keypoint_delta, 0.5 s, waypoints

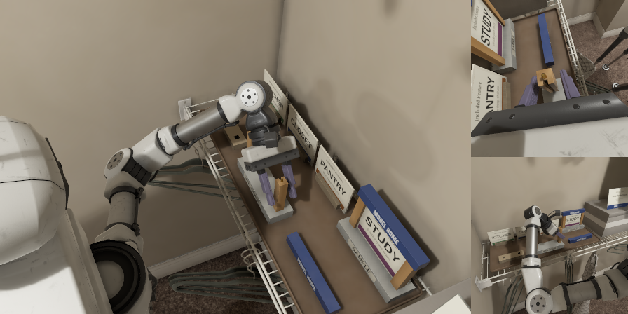R 102 709 490, 27 70 -66, -93 0 -38, 42. Base. Camera 1833, 0 76 65, 100 0 0

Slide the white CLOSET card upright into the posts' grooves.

R494440580498503502499503502 B500500500
